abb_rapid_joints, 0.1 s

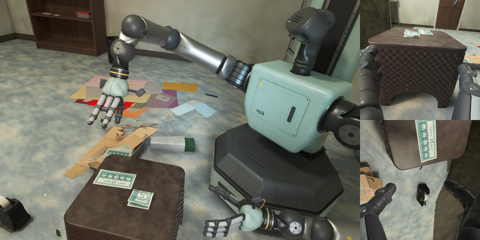R joints 118 47 -99 85 -80 17 88, 645 -269 431, 31 22 -92, 66 65 38, 81, tips 0 -50 145, 23 103 129, 0 48 146, -23 98 133. L joints -9 54 -31 131 3 0 127, 475 83 267, 69 -72 -1, -72 -69 0, 126, tips 0 76 145, 23 -74 147, 0 -74 147, -23 -74 147. Torso joints 8. Camera 857 370 841, -53 -68 -51, -81 57 8
T_ROB_R: MoveAbsJ [118.0,46.5,-98.9,84.6,-80.4,16.5,87.7], vmax, fine, tool0;
T_ROB_R: g_MoveTo 80.6;
T_ROB_R: Set_thumb [0.0,-50.2,145.0];
T_ROB_R: Set_index [23.0,102.8,129.0];
T_ROB_R: Set_middle [0.0,48.1,146.5];
T_ROB_R: Set_ring [-23.0,97.9,133.3];
T_ROB_L: MoveAbsJ [-9.2,53.9,-30.8,130.6,3.3,-0.5,127.3], vmax, fine, tool0;
T_ROB_L: g_MoveTo 126.1;
T_ROB_L: Set_thumb [0.0,75.7,144.9];
T_ROB_L: Set_index [23.0,-74.1,146.5];
T_ROB_L: Set_middle [0.0,-74.1,146.5];
T_ROB_L: Set_ring [-23.0,-74.1,146.5];
Set_torso [8.2];

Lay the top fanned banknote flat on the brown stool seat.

Stop;
